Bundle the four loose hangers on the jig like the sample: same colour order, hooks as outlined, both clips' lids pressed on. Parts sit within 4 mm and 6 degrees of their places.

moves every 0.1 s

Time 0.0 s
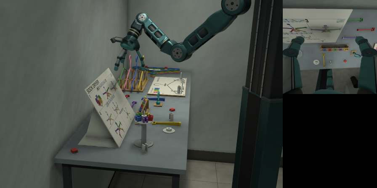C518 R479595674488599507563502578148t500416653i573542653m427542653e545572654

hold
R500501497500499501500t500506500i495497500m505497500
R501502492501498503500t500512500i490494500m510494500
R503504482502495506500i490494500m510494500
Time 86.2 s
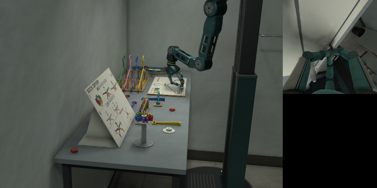C518 R567658806551585492585448490010t500491649i514508652m488507652e593609759

hold
hold
R500501500
hold
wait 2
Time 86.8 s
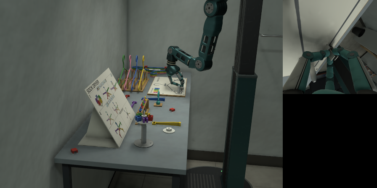C518 R567658806551586492585448490010t500491649i514508652m488507652e593609759

Rt500497501i494497497m505497497
Rt500490502i502501499m497502499
Rt500485503i507504500m491505500
Rt500484504i508505501m490506501
Rt500484504
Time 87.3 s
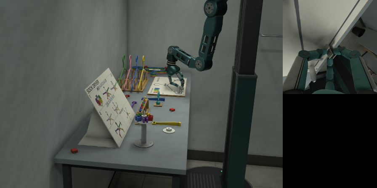C518 R567658806551586492585448490026t500479652i519511652m482511652e593609759

R500501500t500495501m496502501
Rt500499500m499500500
Rt500502499
Rt500502500
hold
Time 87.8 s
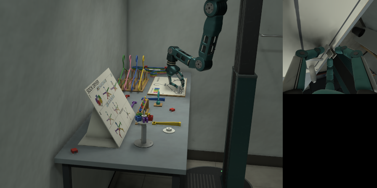C518 R567658806551585492585448490034t500474652i522513652m478513652e593609758

hold
R497494500
R492487501500499500500t500503500i498499500m502499500
R487479503500498501500t500503499i497498499m502499499
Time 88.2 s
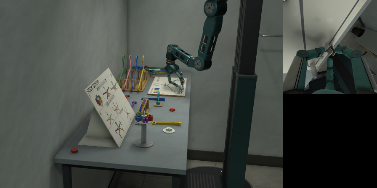C518 R565656807551585493585448490033t500476653i522513652m479512652e592609759

R483474505500496502500t500506498i493496497m507496498
R482475507501490504500t500501500i499500500m499500500
R482479510503484506500t500503499i497498499m503499499
R482481514506477508500t500498501i502501502m499501502
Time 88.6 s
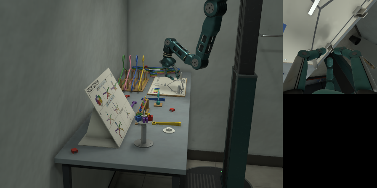C518 R556644811545589505589455505025t500480652i518510651m482511651e588608763

R480481518508470509500t500501500i499499500m502499500
R477481522511464509500t500504499i495497498m506497498
R475480525513460508500t500499500i501500500m499500500
R472479527516458506500t500498501i502501501m498501501
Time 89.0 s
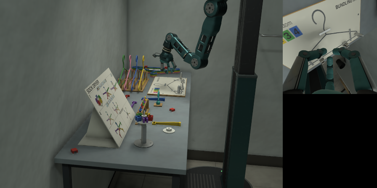C518 R547637820524590535583462541019t500482651i515509651m485509651e587608764

R470478529519457504500
R468476529521456500500
R466475529523455497500
R465475528524455493500
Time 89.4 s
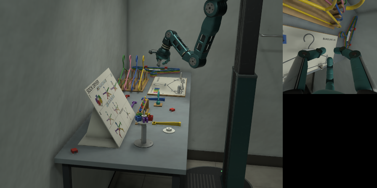C518 R530625835483572568537441572027t500478653i519511652m481511652e585607766

R465476528525455490500
R465478526525455486500
R466479524524457483500
R467481521522458480500
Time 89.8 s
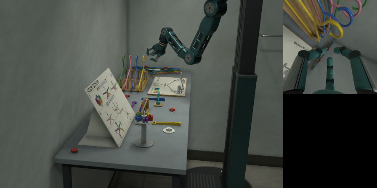C518 R514615847451554568478416550027t500478653i519511652m481511652e579603773

R467482519521457479500
R469483515519456478500
R471484512518456477500
R472484507518455477500
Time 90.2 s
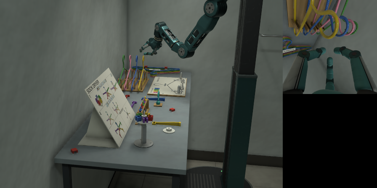C518 R500608853431558543434425496027t500478653i519511652m481511652e569595783

R474485502517454477500
R477486498516454477500
R479487495516454477500
R481488493516454477500
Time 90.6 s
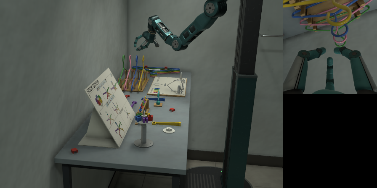C518 R490602851435575511439456434027t500478653i519511652m481511652e559584791

R483490491516453477500
R483492490516454477500
R484493490516455478500
R484495490515458479500
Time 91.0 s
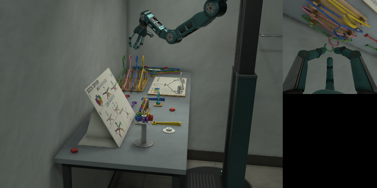C518 R484599847459591495482486403027t500478653i519511652m481511652e550574793

R485498491515463480500
R486501492512470484500
R488504493509477488500
R492505495507485492500
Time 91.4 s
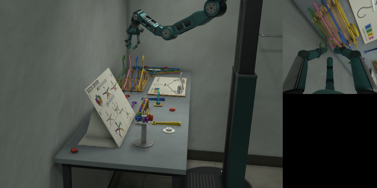C518 R479600843487599499531504405027t500478653i519511652m481511652e542567791

R496505497504491495500
R498503498502496498500
hold
R500500500
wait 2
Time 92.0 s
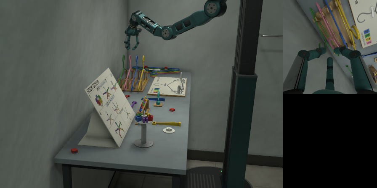C518 R478601843490599502536505407027t500478653i519511652m481511652e541567790

R500506499
R499513499
R498519499
R498522499
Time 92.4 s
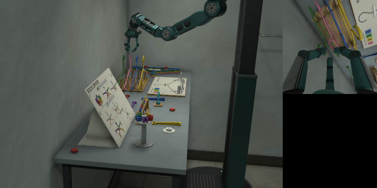C518 R477606842489599502536505407027t500478653i519511652m481511652e542568789

R498523499
R498520499
R498516500
R499513500t500503500i498499500m502499500
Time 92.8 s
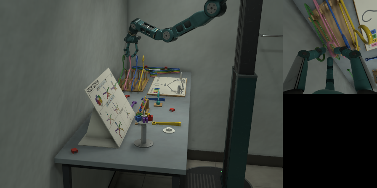C518 R477615842490599502536505407027t500478653i519511652m481511652e543570788

R500507500t500506500i496498500m504498500
R500503500
R500501500t500506500i496498500m504498500
R500502500t500506500i496498500m504498500
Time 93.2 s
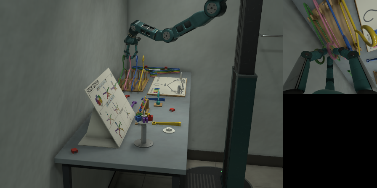C518 R476617842490599502536505407018t500484653i516509652m484509652e543570788

R500502500t500506500i496498500m504498500
R500502500t500506500i496497500m504497500
R500502499t500506500i496497500m504497500
R500502499t500506500i496497500m504497500
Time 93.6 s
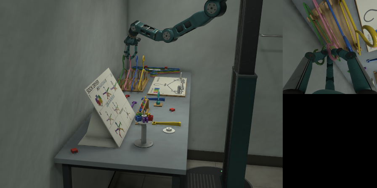C518 R476618842490599502536505407006t500492653i511506653m489506653e543571788

Ri495497500m505497500
R500501500i495497500m505497500
Rt500502499i496498499m504498499
Rt500506497i494497497m506497497
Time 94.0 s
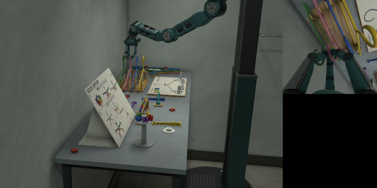C518 R476618842490599502536505407000t500494653i508504653m493504653e543571788

Rt500505497
Rt500506497
Rm506497497
hold
R500499500
R500494500500500501500
R500487500500500502500
R500478500500501503500t500509497i493496496m507496496
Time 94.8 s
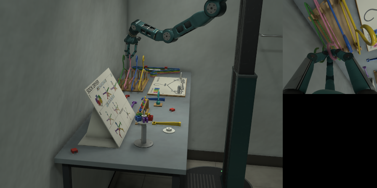C518 R476615842488599502536506407000t500494653i508504653m493504653e543571788

R500467501500501505500t500512495i489493493m511494493
R500456501501500507500t500513494i487493492m513493492
R501449500501500509500t500511494i489494493m511494493
R501444500501500510500t500512494i488493493m512493493
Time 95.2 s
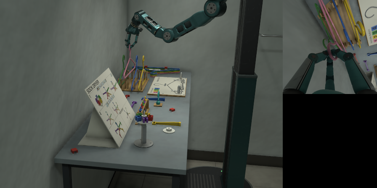C518 R476595842476597503534512407000t500495654i507504653m493504653e544571789

R500441500502500511500t500512493i488493492m512493492
R501440500502500513500
R503441500502500514500
R508447499502500514500
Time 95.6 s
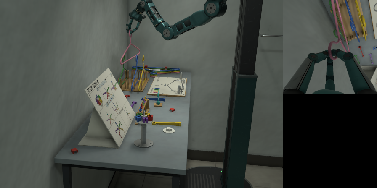C518 R476572843459591506531520407000t500495654i507504653m493504653e544567793

R514455497502500514500
R523467496502500513500
R531480494501500511500
R542492493501500508500
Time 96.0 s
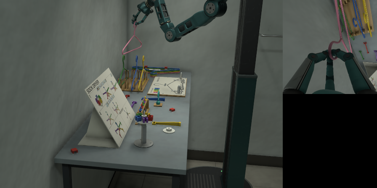C518 R487556840441580510525530408000t500495653i507504653m493504653e549571796

R551500492500500505500
R557508491500500503500
R558514492500500502500
R558518492
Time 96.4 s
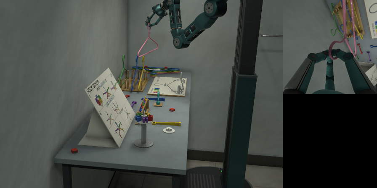C518 R508558837437577511523532408000t500495653i507504653m493504653e563582797

R557521492499499499500
R556524494499498498500
R555527495498498497500
R553530496498497495500
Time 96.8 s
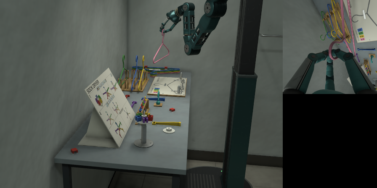C518 R536570834439579509526530408000t500495653i507504653m493504653e581592795

R551532496498497495500
R549534495497497495500
R549534494496498494500t500510495i491495495m509495495
R549533491493500494500i490494494m510494494
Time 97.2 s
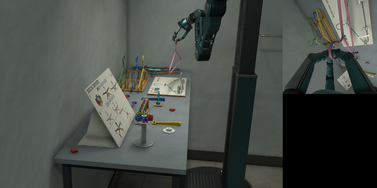C518 R555583832444583504531525408000t500495654i507504653m493504653e597600787

R547532489491502495500t500511494i489494493m511494493
R540530489491502495500t500512494i488493493m512493493
R530526491492502496500t500510494
R518520494494501497500
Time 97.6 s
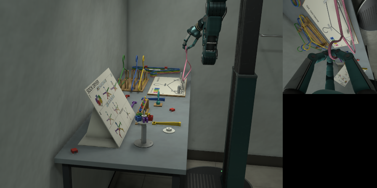C518 R574597827449586494529510405000t500495653i507504653m493504653e605605779

R509515497497501498500t500511495i489494494m511494494
Rt500509496i493496496m507496496
R500502500t500508496
Rt500506496i493496496m507496496
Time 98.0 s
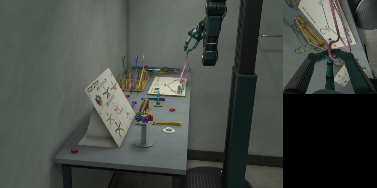C518 R575600826450587493529508405000t500494654i507504653m493504653e606606776

Rt500510495i491495494m509495494
Rt500511495i490494494m510494494
Rt500512494i489493493m511493493
Rt500510494i488493493m512493493
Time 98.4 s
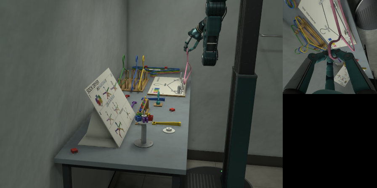C518 R575600826451587493529508405000t500495654i507504653m493504653e606606776

R500501500t500508495i491495495m509495495
R497505500499500499500t500505497i494496497m506496497
R493510501499499499500
R486511502500499499500t500507496i493496496m507496496
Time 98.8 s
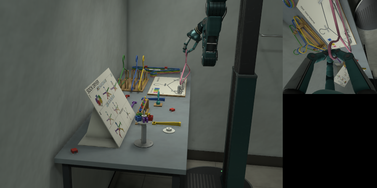C518 R573603827452587491530507405000t500494653i507504653m493504653e605606775

R479509504501500498500t500510496i491495495m509495495
R471506504502500498500t500511495i490494494m510494494
R465504505502500498500t500512495i489494494m511494494
R461505506502500497500t500509495i490494494m510494494
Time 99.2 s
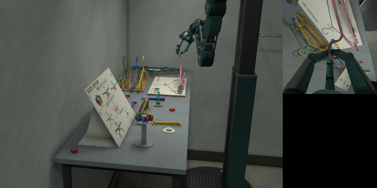C518 R560606829455589493531508405000t500495654i507504653m493504653e599607773

R460508507503499497500t500507497i494496497m506496497
R460513506504499496500t500505497
R461517506505500495500t500509496i492495496m508495496
R463521505505500495500t500510495i490495494m509495494
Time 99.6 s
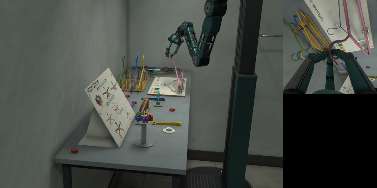C518 R545611831460592497532511406000t500494654i507504653m493504653e592606773

R465524504504500495500t500511495i489494494m510494494
R468528504504500495500t500512494i489493493m512493493
R471530505504500494500t500513493i488493492m512493492
R476533504503500494500
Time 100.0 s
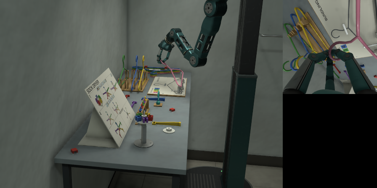C518 R529625834470595502534513407000t500495654i507504653m493504653e587606770

R480533503502500495500
R486530502501500497500
R491525501500500497500t500509494i489494493m511494493
R494524500500500497500t500512494i488493493m512493493
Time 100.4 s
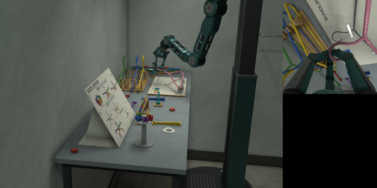C518 R524638835476597503535511407000t500494653i507504653m493504653e585606769

R494523501500500497500
R495524501500500497500t500511494
R495524501499500498500t500512494
R496525500499500498500t500509495i490494494m511494494
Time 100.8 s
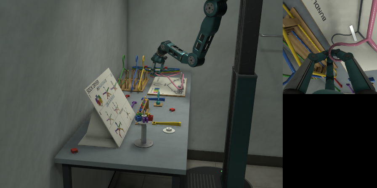C518 R522649835480598502535509407000t500495654i507504653m493504653e583606769

R498524500499500497500t500510494i489494493m512493493
R499524500500500497500m511493493
R499524500500500498500m512493493
R499520500499500498500i488493493
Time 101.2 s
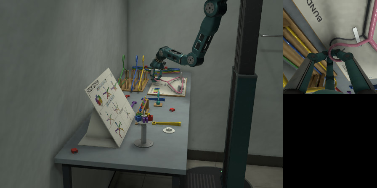C518 R521658835483599501535507407000t500494653i506504652m493504653e582605769

R499515500
R500508500
hold
hold
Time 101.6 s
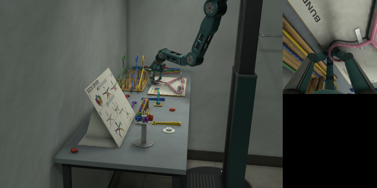C518 R521662835485599500536506407000t500494653i506504653m493504653e581605770

hold
Rt500513494
Rt500510495i490494494m510494494
Rt500500497i499500497m501499497
Rt500488498i509505499m491505499
Rt500484499i512507500m488507500
hold
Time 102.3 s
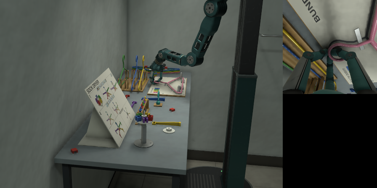C518 R521662835485599500536506407012t500485652i512507651m488507651e581605770

Ri507504501
Ri505503501
Ri505503501
hold
hold
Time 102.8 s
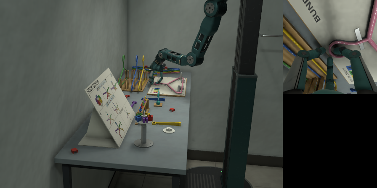C518 R521662835484599500536506407027t500478652i518510651m481511653e581605770

R501494500i504502502
R502487500500501500500i503502501
R503480500499503501500t500501500i499500500
R504476499496505502500
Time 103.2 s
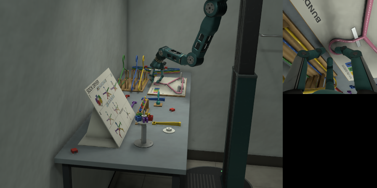C518 R522657835484599500534506406029t500478652i521512653m481511653e582605770

R504477500492510505500i498499500
R503481500489516509500
R502481498485523512500
R502479497481529515500
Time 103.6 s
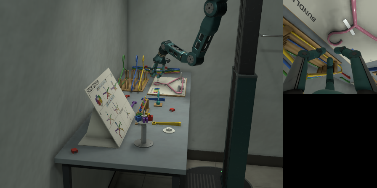C518 R523648834471595490511493401027t500479652i519511653m481511653e583605772

R500477498478536519500
R499477498476540521500
R497478499476543521500
R496479501477544521500
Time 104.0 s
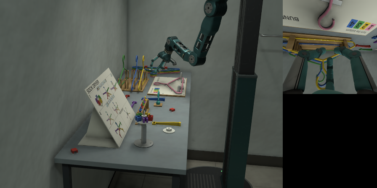C518 R522637833436576488463456418027t500479652i519511653m481511653e586605773

R495481502478545521500
R495482502479545521500
R495483503480544520500
R495483502481543520500
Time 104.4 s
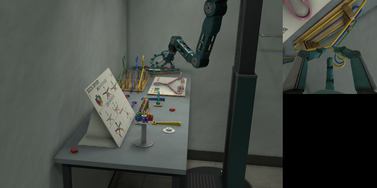C518 R519629835417553518444422472027t500479652i519511653m481511653e590607767

R495483501481542519500
R494482501481540519500
R493480501482539518500
R492479501481538518500
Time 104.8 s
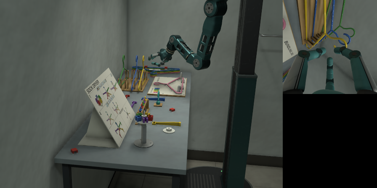C518 R517620836427541555467409525027t500479652i519511653m481511653e590608762

R490479501480537518500
R490480502479537517500
R490480503477537516500
R489481504475538516500
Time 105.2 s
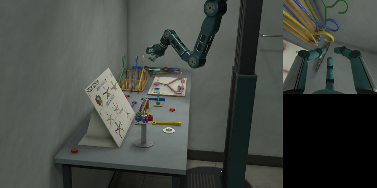C518 R513611837454547575514420559027t500479652i519511653m481511653e582606766

R490483504474538516500
R491484503472539515500
R491485503470540514500
R492487502469541513500
